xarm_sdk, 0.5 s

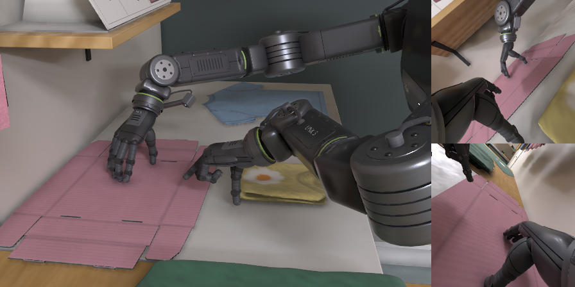R 643 34 13, 1 3 -100, 34 94 3, 81, tips 12 -7 102, 18 89 104, 4 89 106, -11 90 102, -24 88 86. L 479 148 37, 33 -7 -94, -92 20 -34, 61, tips 13 10 103, 12 -89 104, 5 -37 62, -8 -34 55, -18 -33 50. Base. Camera 360 925 429, 13 -92 -37, -99 -14 -1
right.set_servo_cartesian([643.3, 34.3, 13.4, 178.3, 0.1, 159.8])
right.set_gripper_position(850)
right.move_thumb(12.0, -6.9, 102.1)
right.move_index(17.7, 89.1, 104.2)
right.move_middle(3.6, 89.5, 105.7)
right.move_ring(-10.5, 90.0, 102.2)
right.move_little(-23.7, 87.9, 85.7)
left.set_servo_cartesian([479.2, 148.1, 36.7, -160.1, 0.2, -101.9])
left.set_gripper_position(641)
left.move_thumb(13.0, 10.4, 103.0)
left.move_index(12.5, -89.1, 103.7)
left.move_middle(5.2, -36.7, 62.5)
left.move_ring(-8.0, -33.7, 55.4)
left.move_little(-17.9, -32.9, 50.0)
base.move(0.0, 0.0, 0.0)

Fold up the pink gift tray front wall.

right.set_servo_cartesian([642.6, 34.0, 8.6, 179.1, -0.1, 159.9])
right.move_thumb(13.0, -7.1, 103.1)
right.move_index(17.8, 89.0, 104.3)
right.move_middle(4.1, 88.4, 106.8)
right.move_ring(-10.6, 89.9, 102.2)
right.move_little(-23.7, 87.8, 85.8)
left.set_servo_cartesian([479.9, 148.5, 36.2, -160.2, 0.2, -101.9])
left.set_gripper_position(472)
left.move_thumb(49.7, -20.2, 100.1)
left.move_index(16.1, -101.2, 97.7)
left.move_middle(3.7, -47.7, 86.5)
left.move_ring(-8.5, -36.7, 69.4)
left.move_little(-17.9, -32.9, 56.0)
